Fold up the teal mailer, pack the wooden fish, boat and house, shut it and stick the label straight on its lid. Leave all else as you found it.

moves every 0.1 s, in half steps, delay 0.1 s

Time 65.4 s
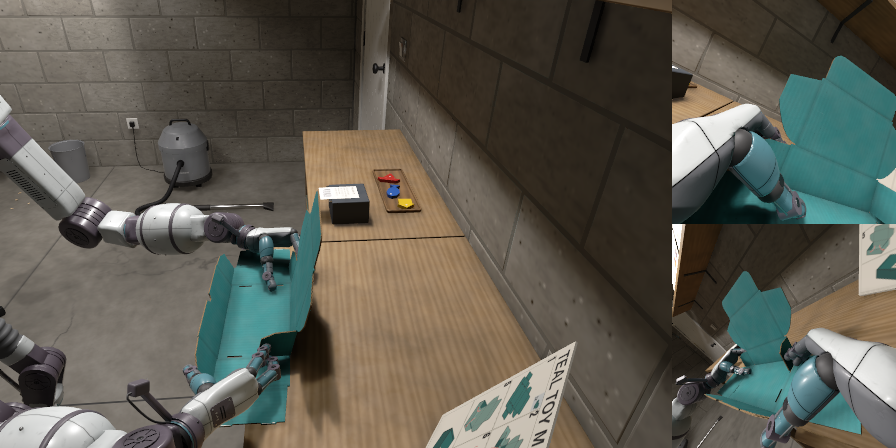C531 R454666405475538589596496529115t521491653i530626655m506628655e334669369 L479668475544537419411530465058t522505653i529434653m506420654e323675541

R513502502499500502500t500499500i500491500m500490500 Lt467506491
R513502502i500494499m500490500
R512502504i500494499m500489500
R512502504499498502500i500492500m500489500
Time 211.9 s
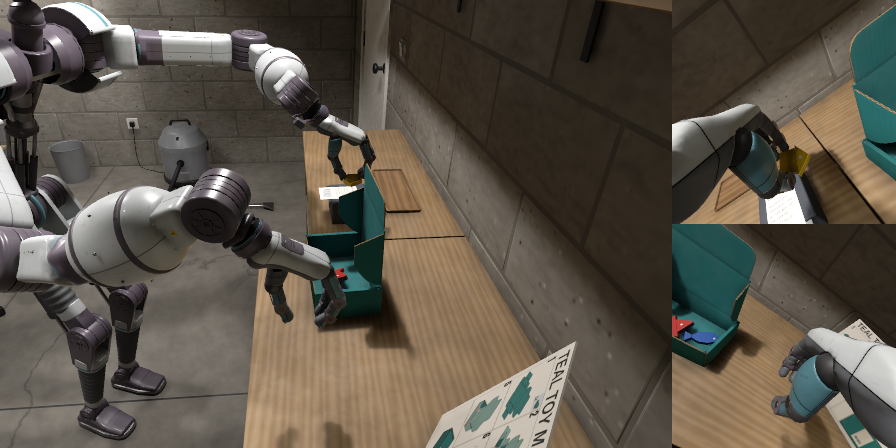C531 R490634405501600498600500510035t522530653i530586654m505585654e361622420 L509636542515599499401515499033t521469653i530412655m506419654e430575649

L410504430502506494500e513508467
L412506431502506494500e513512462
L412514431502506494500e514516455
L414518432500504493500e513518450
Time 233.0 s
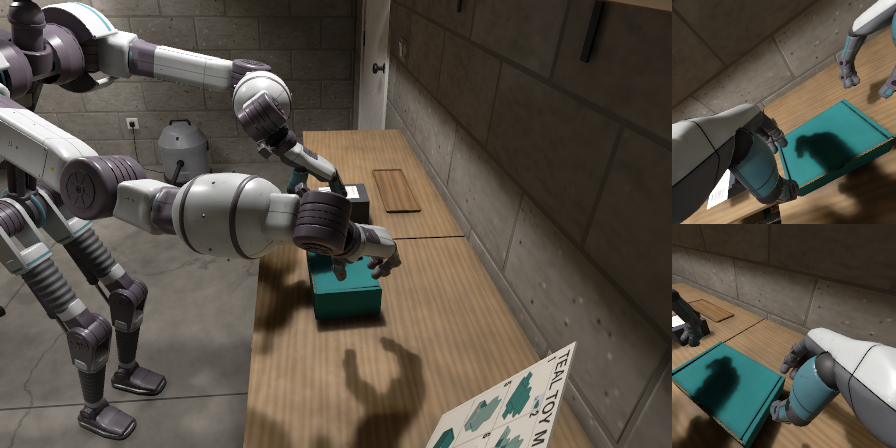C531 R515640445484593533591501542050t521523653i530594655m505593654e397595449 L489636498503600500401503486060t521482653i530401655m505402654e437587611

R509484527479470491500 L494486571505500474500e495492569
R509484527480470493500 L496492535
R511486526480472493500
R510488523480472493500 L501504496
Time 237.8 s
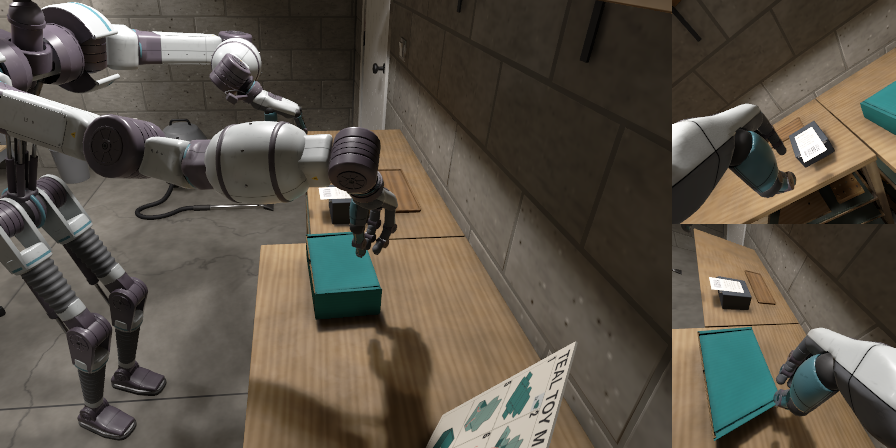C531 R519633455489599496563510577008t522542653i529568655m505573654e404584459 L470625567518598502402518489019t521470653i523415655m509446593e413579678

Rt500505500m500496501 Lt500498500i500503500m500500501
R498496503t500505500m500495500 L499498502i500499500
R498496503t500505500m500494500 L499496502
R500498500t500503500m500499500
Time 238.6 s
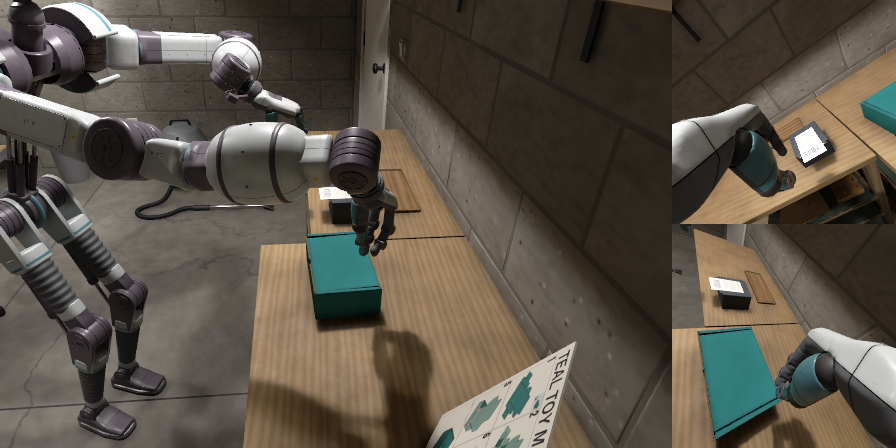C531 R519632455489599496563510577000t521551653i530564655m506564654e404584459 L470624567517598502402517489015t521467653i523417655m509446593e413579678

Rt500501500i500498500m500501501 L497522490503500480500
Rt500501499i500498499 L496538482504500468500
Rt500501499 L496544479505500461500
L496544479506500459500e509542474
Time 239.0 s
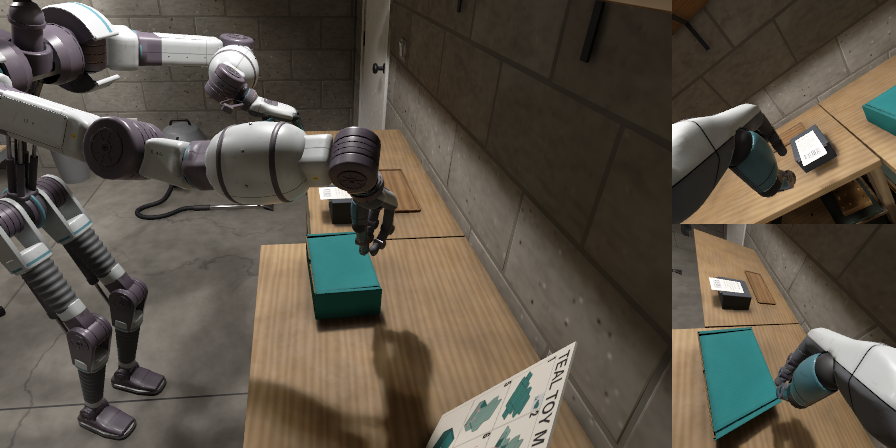C531 R519632455490599496563510577000t521550653i530565655m506564654e404584459 L470628565529596504405529489015t521467653i523417655m509446593e414583676

L494544478506500459500e512542471
L494546478503500460500e511546468
L496548479503500460500
L502552481506500459500
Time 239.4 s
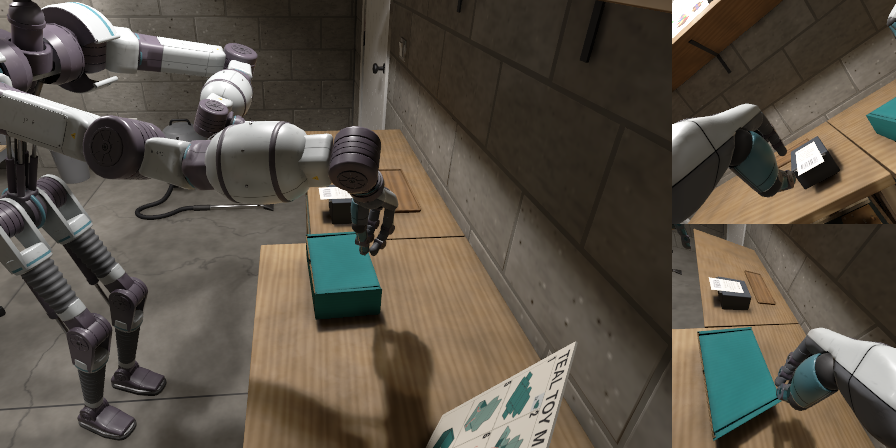C531 R519632455490599496563510577000t521550652i531564654m506564654e404584459 L470637561555583506417555491015t521467653i523417655m509446593e416592671

L517564488506500459500e504552465
L529578495505500461500e501550468
L539582502503500462500e500550467
L541572506503502470500e501542473
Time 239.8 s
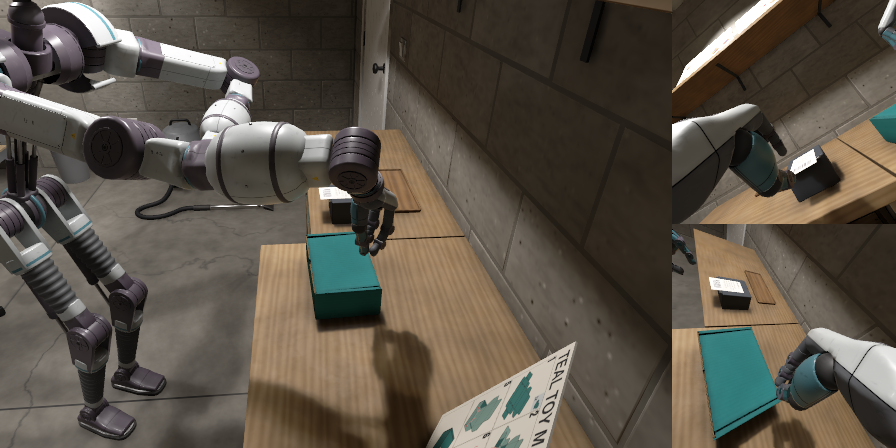C531 R519632455490599496563510577000t521550652i531564654m506564654e404584459 L475651559578562509438578493015t521467653i523417655m509446593e417605662

L541542506502502481500e501520486
Rt501503500 L539514505
L536500502500500500500
L535502504
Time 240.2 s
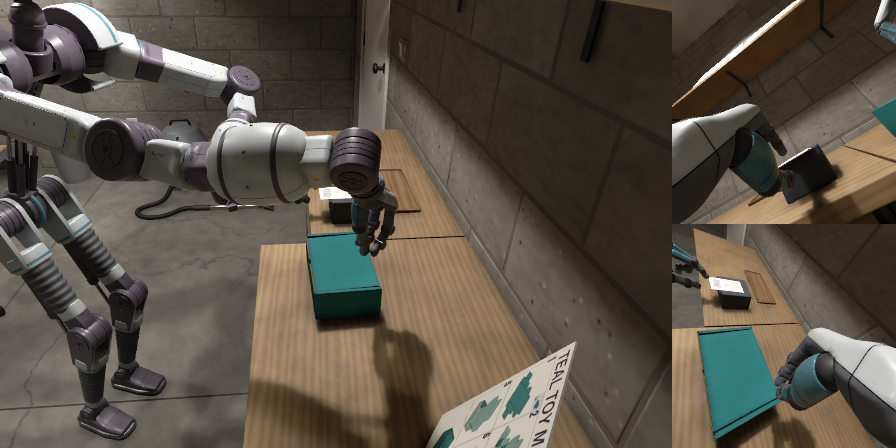C531 R520632455490599496563510577000t521550653i531565654m506564654e404584459 L484658560585552509448585494015t521467653i523417655m509446593e417607660

Ri499497499 L536502505
L532502504e504492498
hold
hold
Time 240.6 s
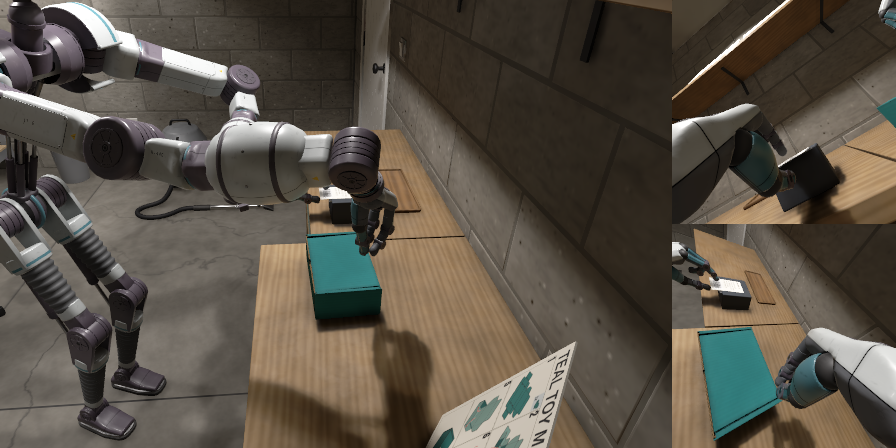C531 R519632455489599496563510577000t521550653i530565655m506564654e404584459 L490658560584553510447585494015t521467653i523417655m509446593e417607660

L498500499
Ri500497499
hold
hold
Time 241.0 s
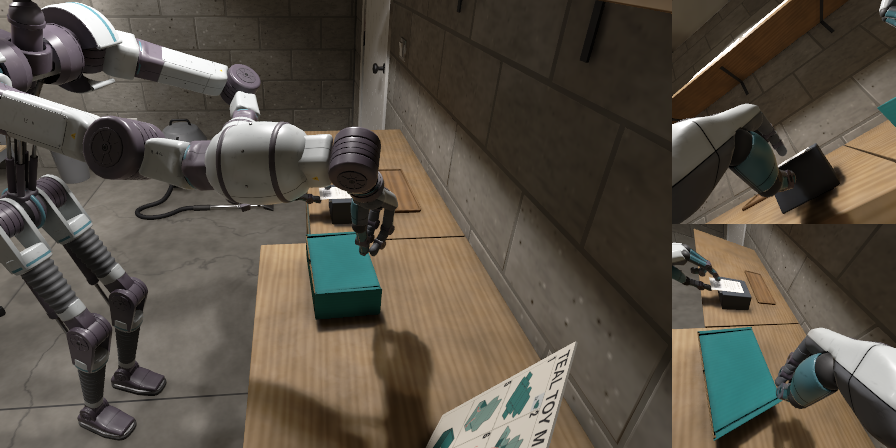C531 R519632455489599496563510577000t521550653i530565655m506564654e404584459 L490658560584553509447585494015t521467653i523417655m509446593e418606659

Ri500498499
L500502500
Rt500502499
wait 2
Lt500499500
Lt500495500i500503500
Li500504500
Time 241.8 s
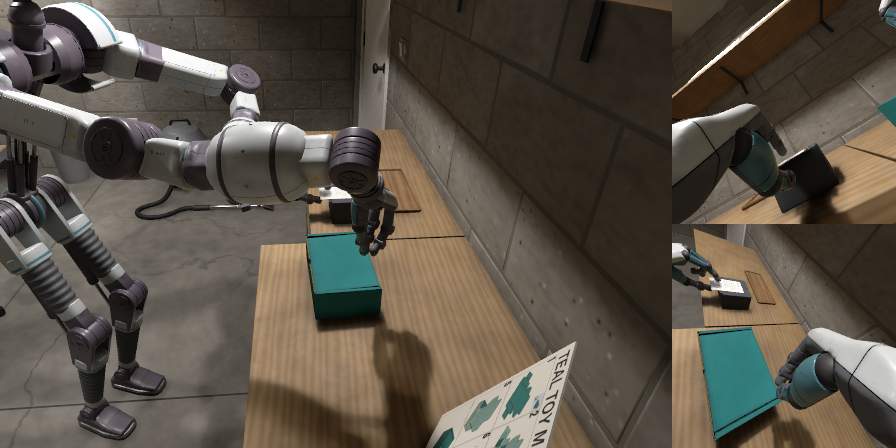C531 R519632455489599496563510577000t521550653i530565654m506564654e404584459 L490658560584553509447585494015t522467653i523417655m509446593e418606659

Lt500495500i500504500
Lt500496500i501504500
Rt501503500i500497500 Lt500496500i501504500
Lt500496500i501504500
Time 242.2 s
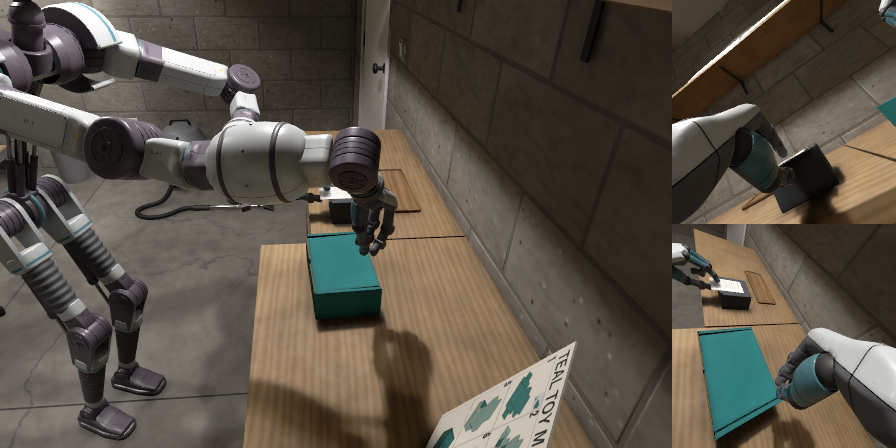C531 R519632455489599496563510577000t521550653i530565654m506564654e404584459 L490658560584553509447585494007t522461653i523421655m509446593e418606659

Lt500496500i500504500
Rt501502499 Lt500496500i500504500
Lt499496500i500504500
Lt499496500i500504500
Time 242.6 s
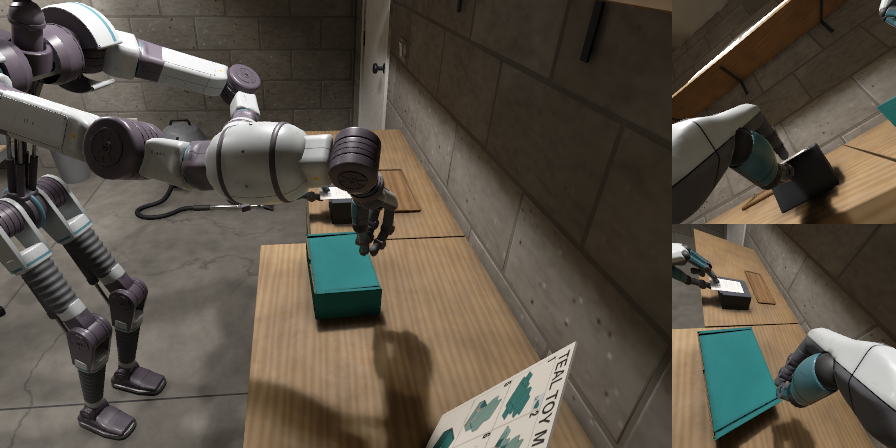C531 R519632455489599496563510577000t521550653i530565655m506564654e404584459 L490658560584553509447585494000t522456653i524427655m509446593e418606659

Rt501503499i499497499 Lt500496500i501504500
Lt500495500i500499500
Lt500498499i500503499m500500499
Lt501495498i501507498m500500496
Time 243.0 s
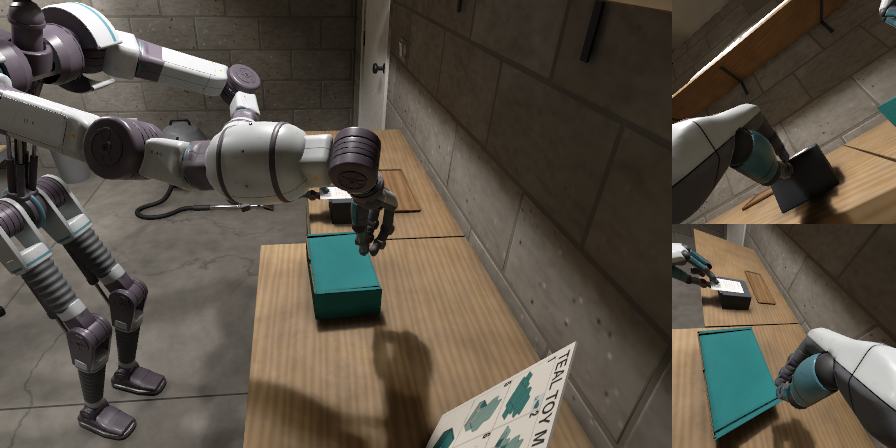C531 R519632455490599496563510577000t521550653i530564655m506564654e404584459 L490658560584553509447585494000t521452654i524428655m509446593e418606659

L501500498t500497498
Ri500498499 Lt500496499i501507498m500500496
Li501506498m500500496
Lm500500496
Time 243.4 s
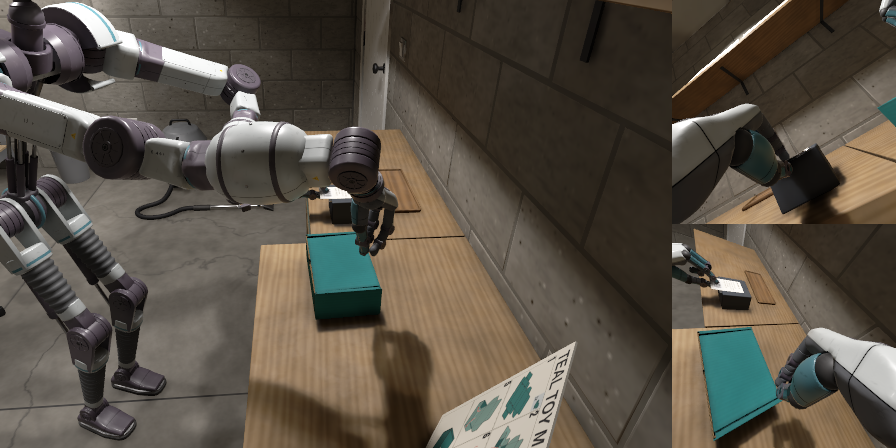C531 R519632455490599496563510577000t521550653i530564655m506564654e404584459 L490658560584553509447585494000t521451653i524430655m509446589e418606659

Lm500500496
L498494499500500500500
L496484499500500497500m500500496
L493478500501500496500
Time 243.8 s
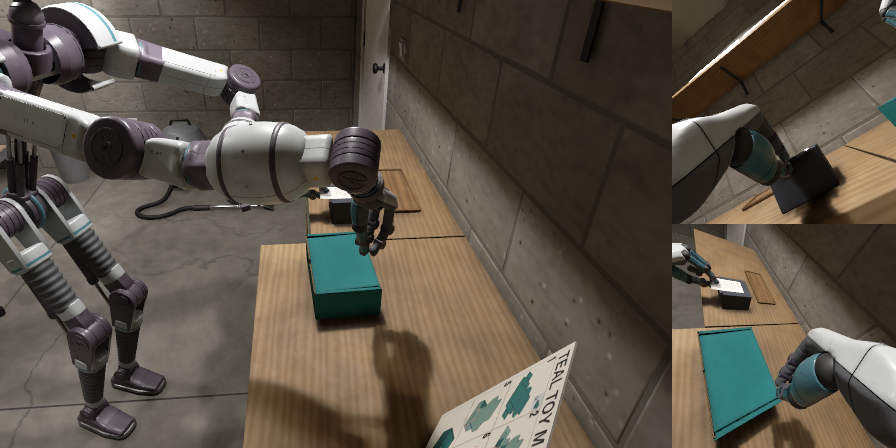C531 R519632455489599496563510577000t521550653i530565655m506564654e404584459 L490657560585553509448585494000t521450653i525431655m509445584e418606660

Rt500502499 L491476498501500496500
L490470497t501497499m500499499e503488502
L491466498501500496500e505484504
L490464500501500496500t501497499e504484505
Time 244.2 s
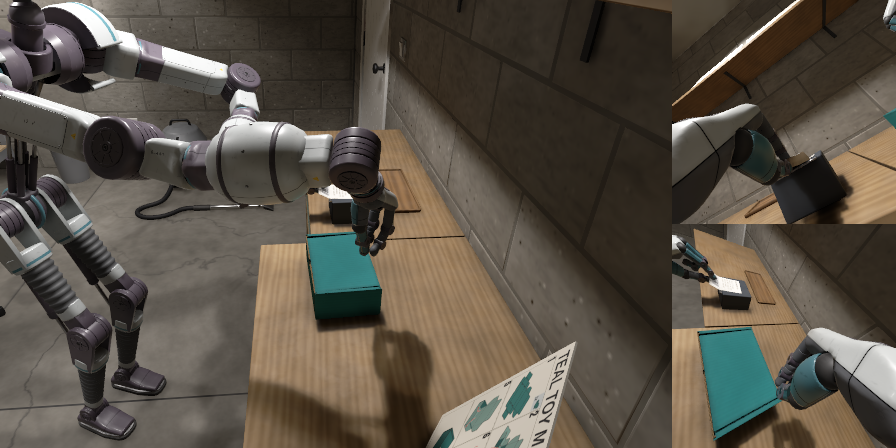C531 R519632455490599496563510577000t520550653i530565655m506564654e404584459 L489652560586550509450586495000t521450653i525433654m509445581e418604660

L489460502501500496500e501486508
L486452499e501484508
L481450498500500497500e501482508
L471438495500500497500e501480508
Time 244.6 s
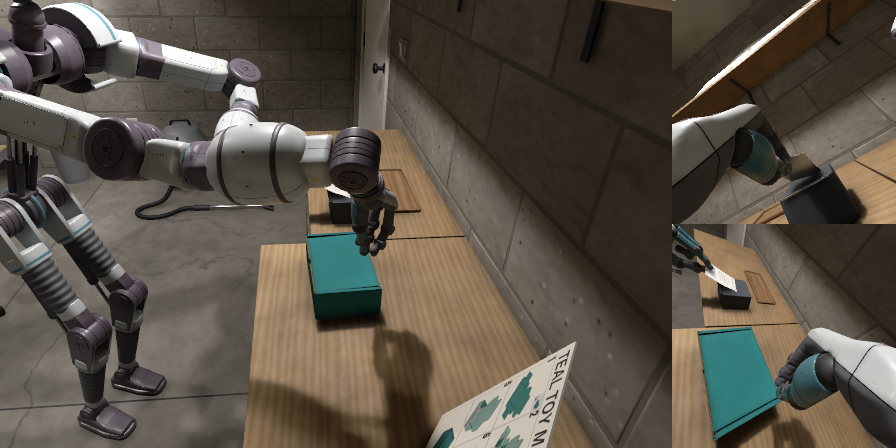C531 R519632455489599496563510577000t520550653i530564655m506564654e404585459 L486643560587548510452588495000t521450653i525433654m509444581e418601662

L459428494e503476510
L468448496
L486478499
hold
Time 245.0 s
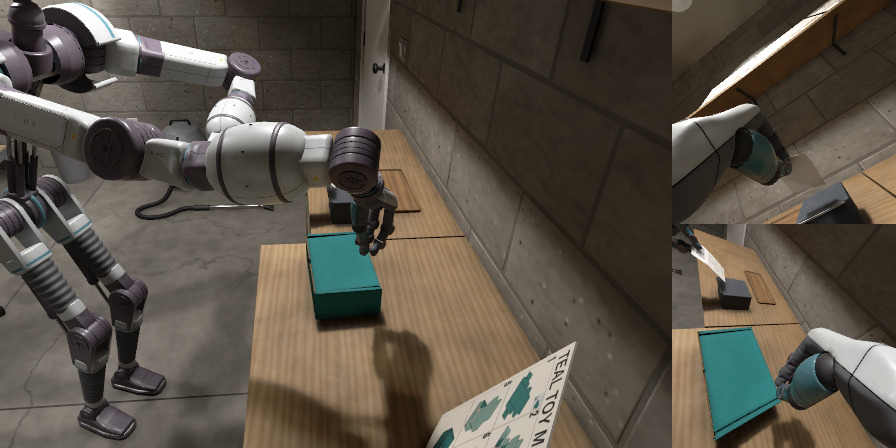C531 R519632455489599496563510577000t520550653i530564655m506564654e404585459 L479631559588547509453588495000t521450653i525433654m509444581e418597664

hold
hold
hold
R504498501 L509498454498498499500
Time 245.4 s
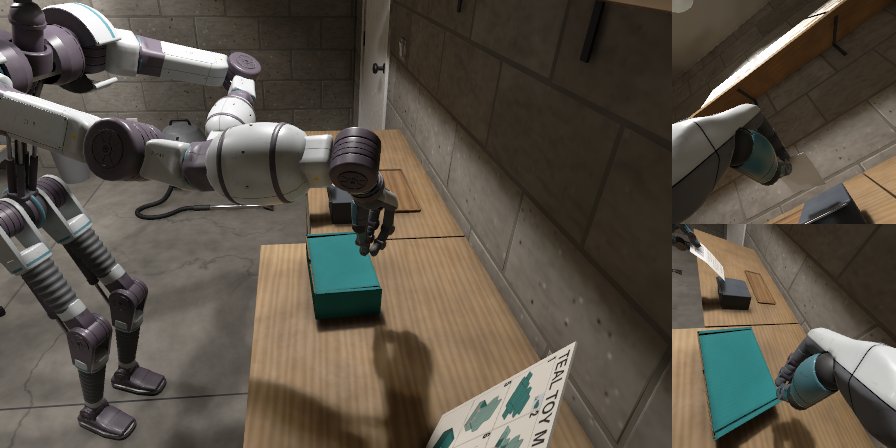C531 R519632455489599496563510577000t520550653i530564655m506564654e404585458 L480631559588547509453588495000t521450653i525433654m509444581e418597664

R507496500 L519498409498496499500e542522409
L524498383497496500500e548522383
Rt501503500i500497499 L524496383496496499500e540520385
L521498386e525540391
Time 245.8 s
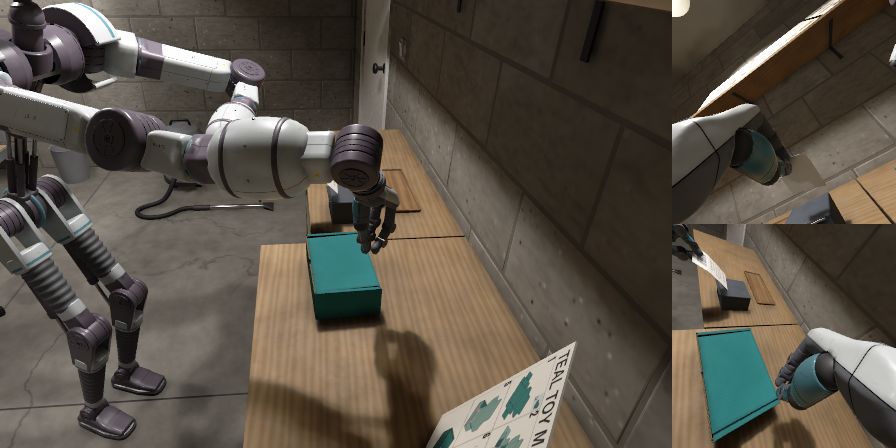C531 R520632455489599496563510577000t520550653i530564655m506564654e405581460 L483630544588547511454588493000t521450653i525433654m509444581e425601649

L520498387496498499500e504570398
Rt501503499 L519500392496496499500e494576398
L521500390496498499500e499548392
Ri500498499 L523500387496498499500e506522386
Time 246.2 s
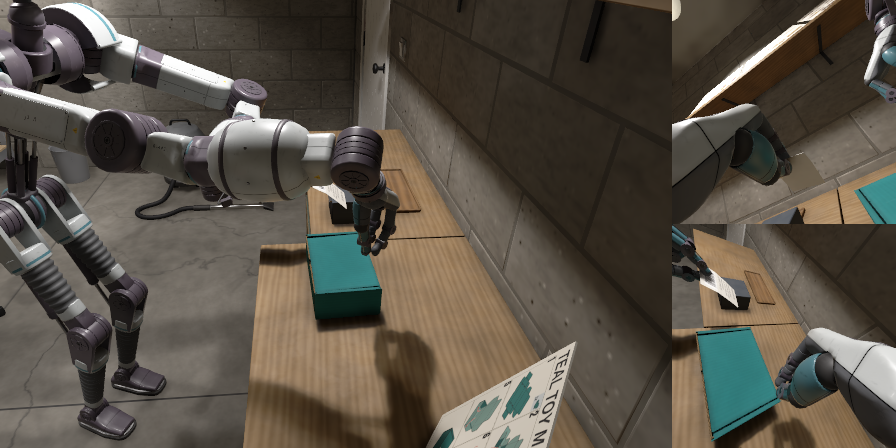C531 R520632455490599496563510577000t521550653i530564655m506564654e405581460 L488630518587547512454588488000t521450653i525433654m509444581e428614621

L521502386496498499500e504512385
L521500386497498498500e498508383
L522498389497498498500e493504384
L522502389496498499500e488502383
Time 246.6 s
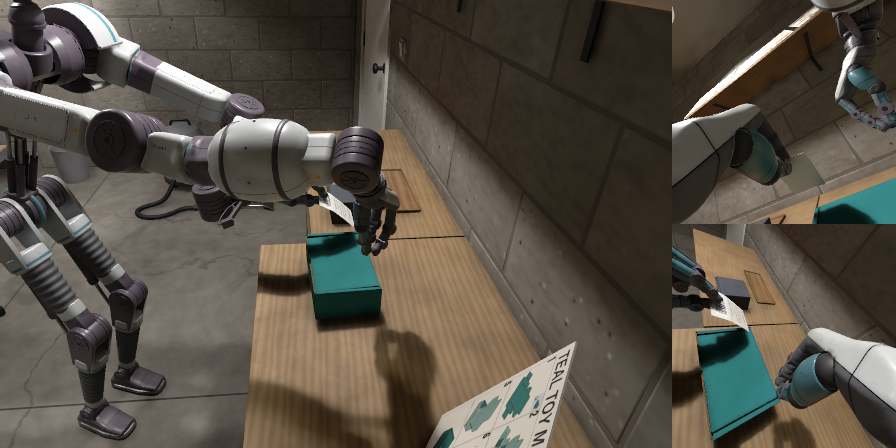C531 R520632455489599496563510577000t521550653i530565655m506564654e405581460 L492630497587547513455588485000t521450653i525433654m509444581e428616602

L521506393496498499500e484502385
L520514407e479502402
L519520432497500500500e478504426
Rt501502499 L517528465e484508458
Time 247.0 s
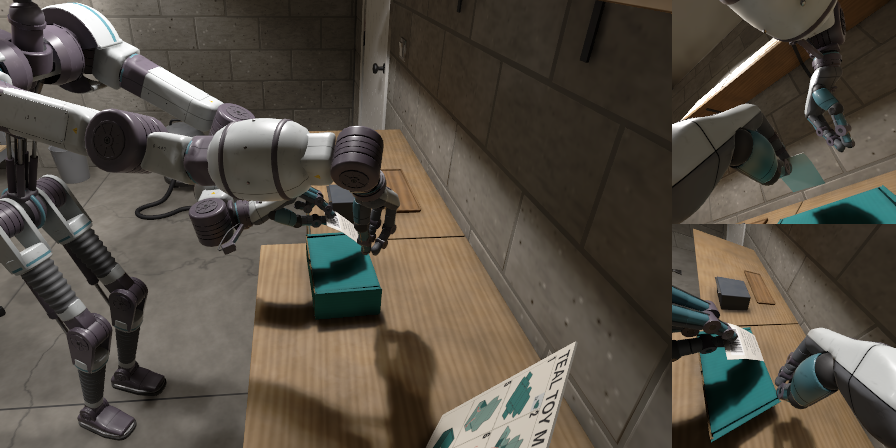C531 R520632455489599496563510577000t521550653i530565655m506564654e405581460 L497632476587547514456588482000t521450653i525433654m509444581e425616578

L513538490498502499500e489514484
L513542502
L510538503
L497536500
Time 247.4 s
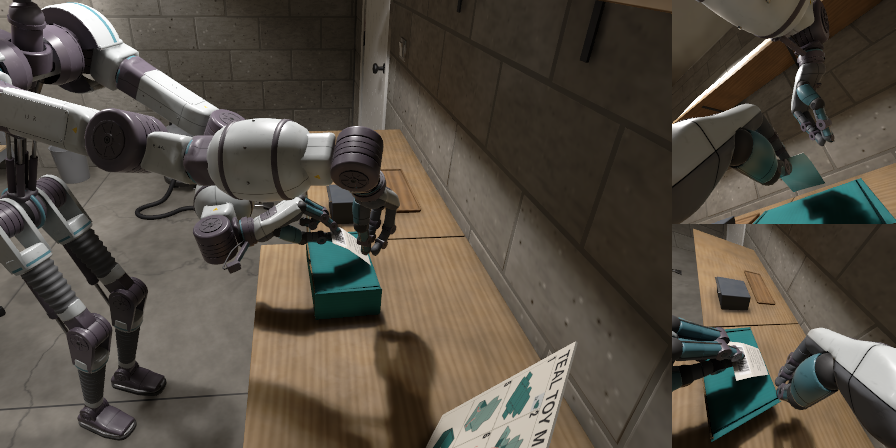C531 R520632455490599496563510577000t521550652i530565655m506564654e405581460 L500639471587547514456588481000t521450653i525433654m509444581e422619572

L481536498
L484520498
L494506501
hold
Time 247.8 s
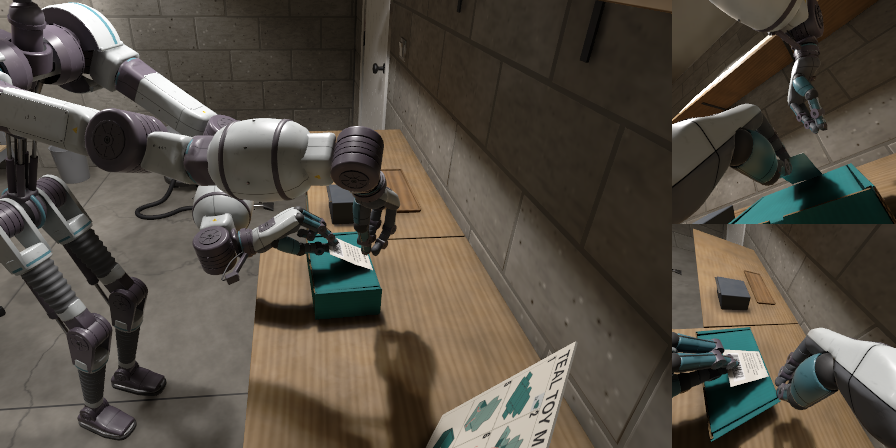C531 R520632455490599496563510577000t521550652i530565655m506564654e405581460 L498645471587547513456588481000t521450653i525433654m509444581e420622571

hold
hold
hold
R501502498
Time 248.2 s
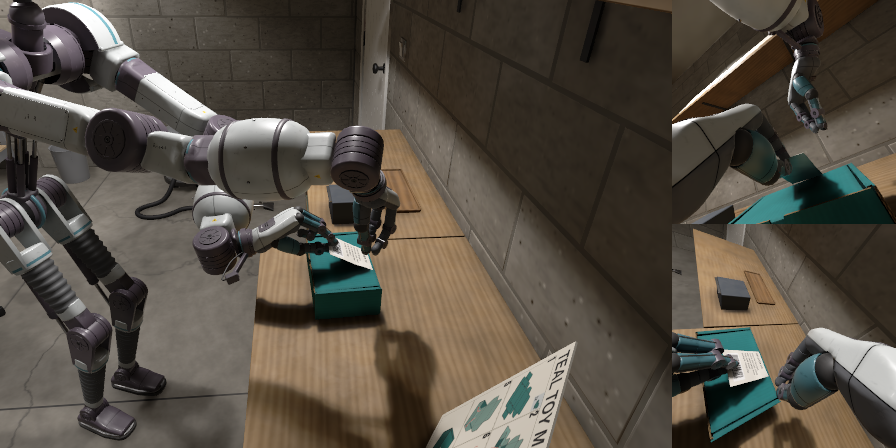C531 R520632455489599496563510577000t521550652i530565655m506564654e405581460 L498645471587547513456588481000t521450653i525433654m509444581e420622571

Lt502496499i500502500
L500500500
hold
Li500504499
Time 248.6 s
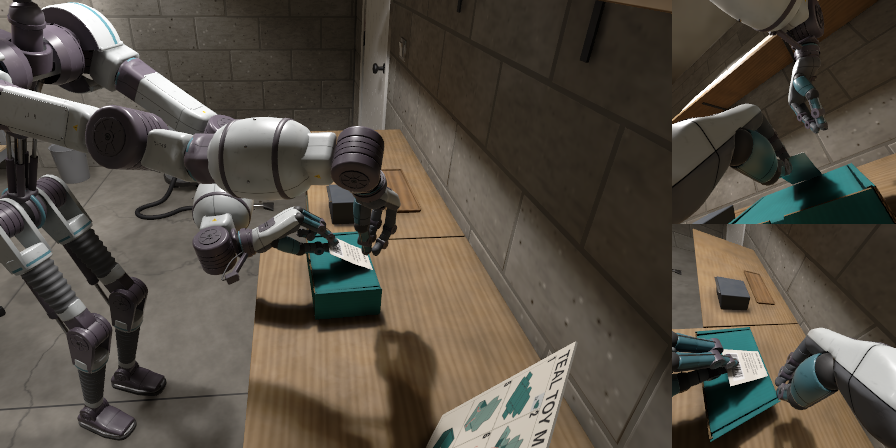C531 R520632455490599496563510577000t521550652i530565655m506564654e405580461 L498645471587547513456588481000t522449653i525432655m509444581e420622571

hold
R496508512t501503500i500497499 L497502498
R490520540 L494504495
R484534561 L492506491500498500500
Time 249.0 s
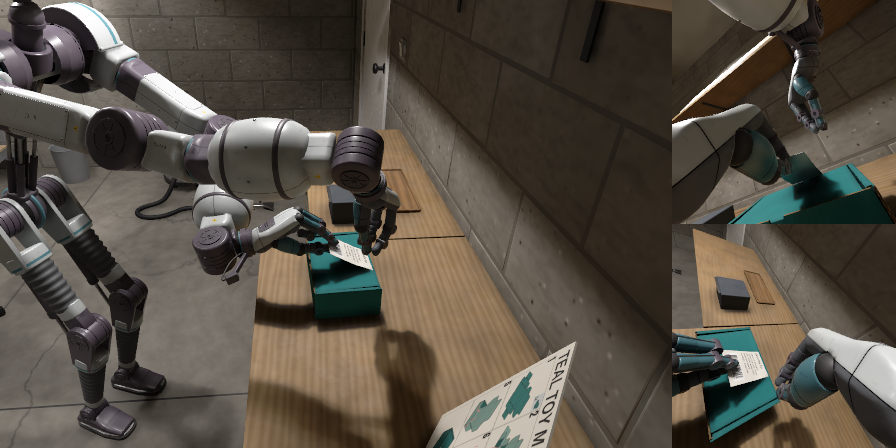C531 R520632455490599496563510577000t521550653i530565655m506564654e405582460 L498645471587547513456588481000t522450653i525433655m509444581e420622571

R480538573 L492506491
R478540579500500500500t501502499i500498499 L490510493
R482534564 L489516494
R490518533 L490516497e495502494
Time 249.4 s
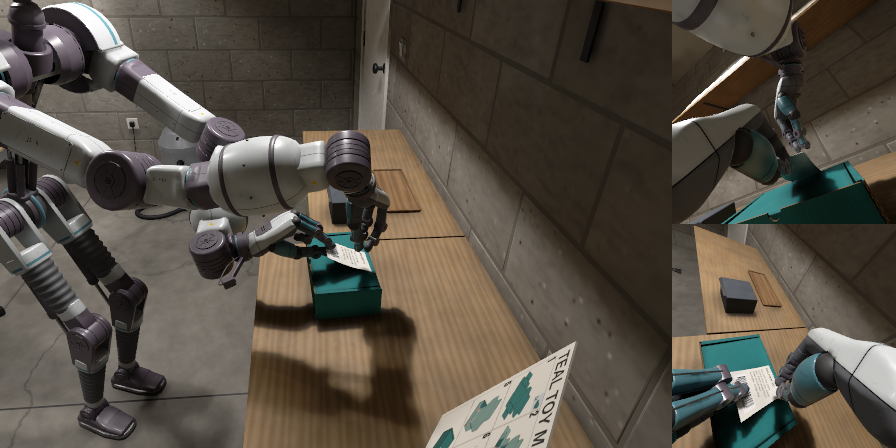C531 R516640470490599495563510577000t521550653i530565655m506564654e399603460 L496647469587547514456588481000t522450653i525433655m509444581e419624569

R495516506 L491516498e496500495
R494534498 L492518497
R492550497 L494518498
R497540498t501503500i499497500
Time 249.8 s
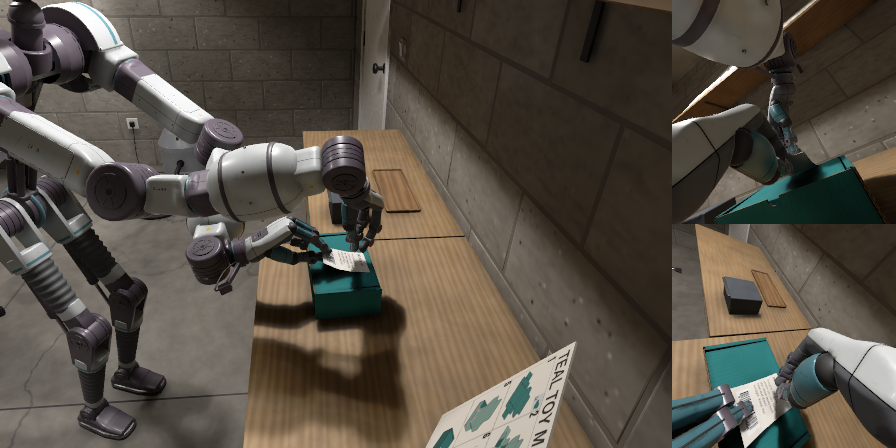C531 R514647474489599495563511577000t521550653i531565654m506564654e397610461 L493651468587547514456588481000t522450653i525433655m509444581e417625568

R501526498 L502500501
R500526503t501503499i499497499
R499522502t501502499
Ri500498499
